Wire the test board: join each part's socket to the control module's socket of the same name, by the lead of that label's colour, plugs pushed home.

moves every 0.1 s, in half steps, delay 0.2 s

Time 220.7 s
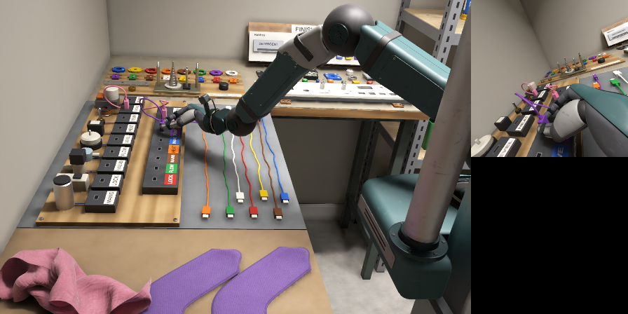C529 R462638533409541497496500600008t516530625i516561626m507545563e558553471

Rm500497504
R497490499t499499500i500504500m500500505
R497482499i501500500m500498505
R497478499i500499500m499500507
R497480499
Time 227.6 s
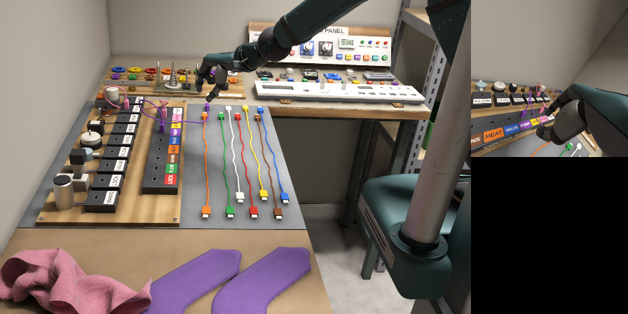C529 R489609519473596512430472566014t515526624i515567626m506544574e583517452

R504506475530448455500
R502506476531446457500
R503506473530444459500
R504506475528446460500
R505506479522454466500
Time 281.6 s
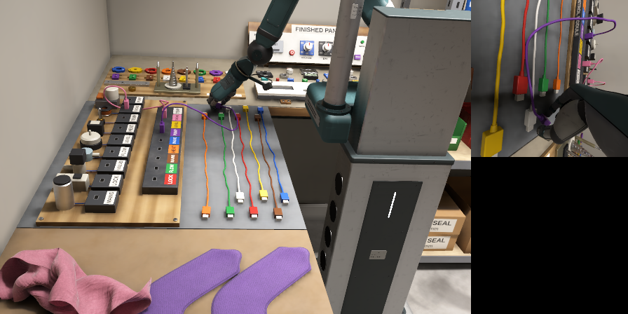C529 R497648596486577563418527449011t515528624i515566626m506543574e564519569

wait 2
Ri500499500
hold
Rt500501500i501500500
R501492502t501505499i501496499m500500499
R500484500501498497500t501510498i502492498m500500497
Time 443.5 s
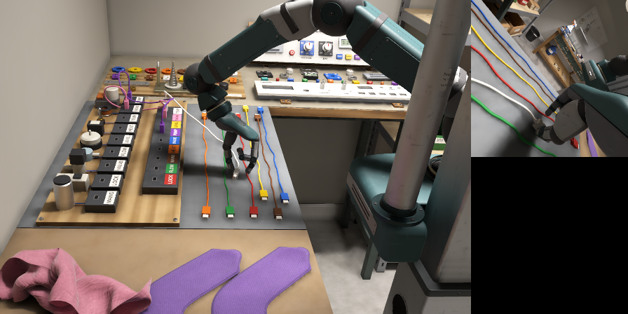C529 R513646494497597474599500489014t516526625i516567626m507544574e553544476

R513498500
R508492499
R499484498
R485468499500498500500
R472458500500496500500
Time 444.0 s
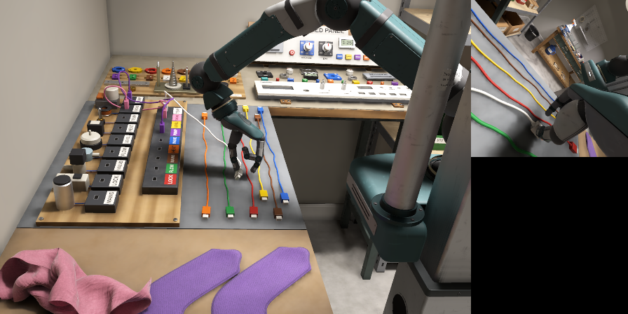C529 R516645494497597474599500488014t516526625i516567626m507544574e554542476

R478470499
hold
hold
hold
hold
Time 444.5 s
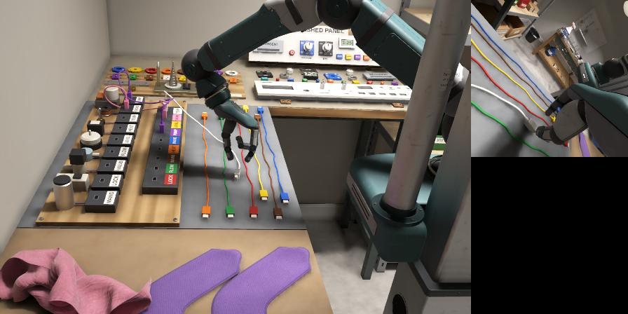C529 R512638494497597474599500490014t516526625i516567626m507544574e554541474

R492508501501500504500
R484518502505500507500
R479520501505500507500
R482520502505500507500
R490518502
R496516501
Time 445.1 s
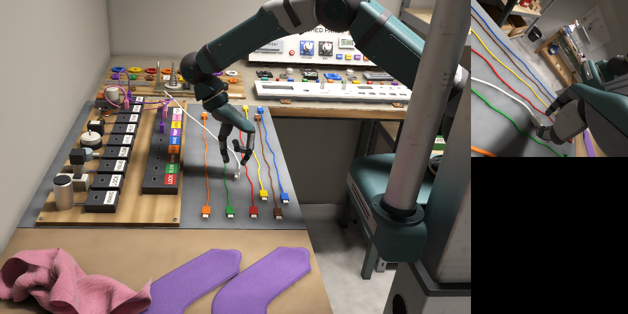C529 R508641494493597477599505490014t516526625i516567626m507544574e553543474

R500512500
R500510500
hold
Ri499500500
R506506500499502498500
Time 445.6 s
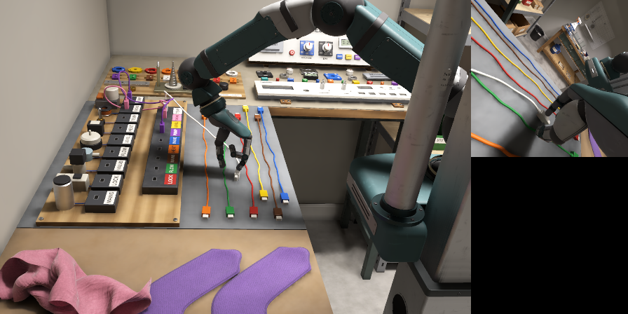C529 R507644495492597478599506490014t516526625i516567626m507544574e552545474

R513506500498502494500
R515508501497502492500
R513508501497502491500i500502500
R513510500496504489500
R513510500498504488500
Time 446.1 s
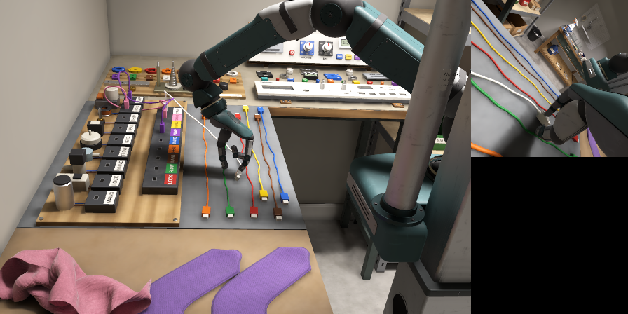C529 R509645494496597476599501489014t516526625i515568626m507544574e551547475

R513510500498504488500
R509508501496502489500
R506510500497502491500
R506508500498502494500i500499500
R506506498
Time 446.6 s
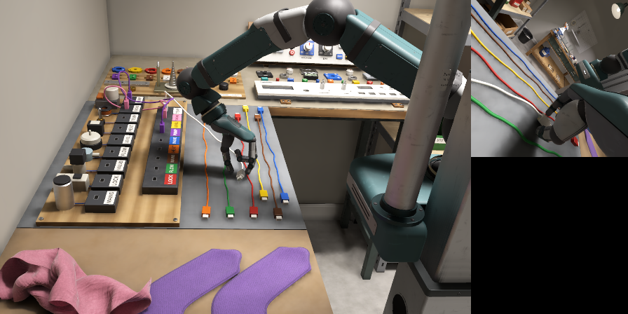C529 R512647494505596474599491486014t516526625i515568625m507544574e549551477

R504504499499500498500
hold
hold
R502486499
R503470497500500500500
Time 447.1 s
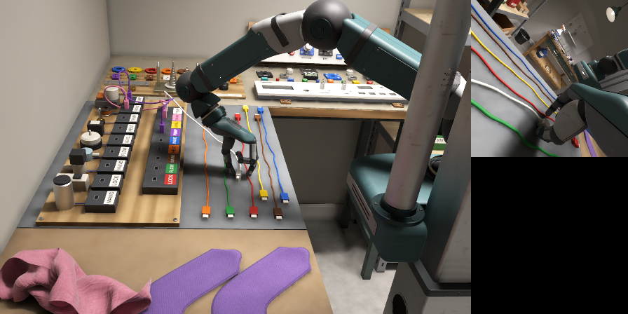C529 R513648494508596473598488485015t515526625i515567625m507544574e549553477

R514470491505500507500
R524482485507500514500
R519496489506500511500
R508506497
R498512501
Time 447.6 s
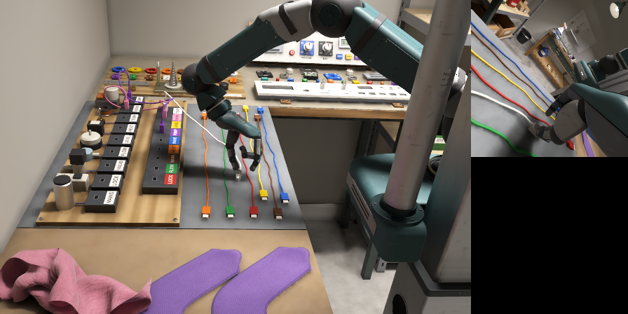C529 R516644492503597476599494485014t515526625i515567625m507544574e553544475

R500510500
Rt500499500
R500508500
R494508500500500500500
R489508500501498502500
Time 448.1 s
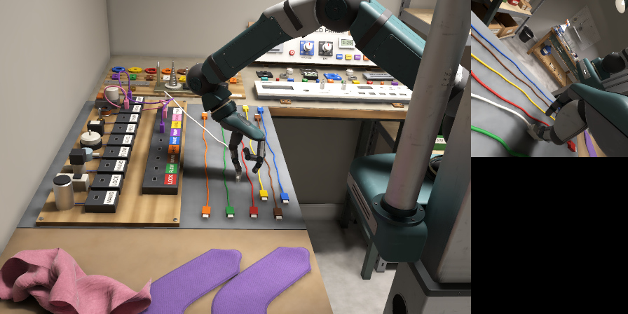C529 R517645492501597477599496485014t514527624i515567625m507544574e553543475

R487508500501498504500t502497501
R487510500502498506500
R487510500502498506500
R487508500502498506500
R487510500
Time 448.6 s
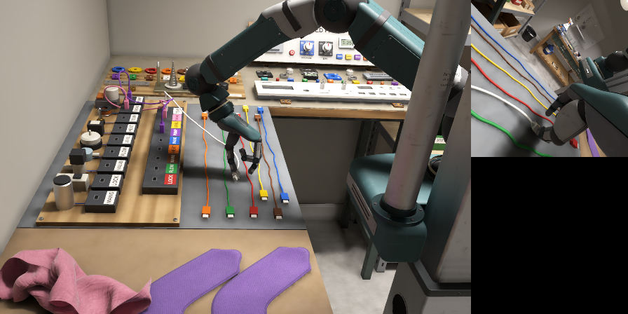C529 R514646493497598478599499486015t514526624i515567625m507544574e553543474

R490508502501498504500
R492506501t501501500
R492502501t500501500
R492496501499500498500
R494484500499500496500t499501500
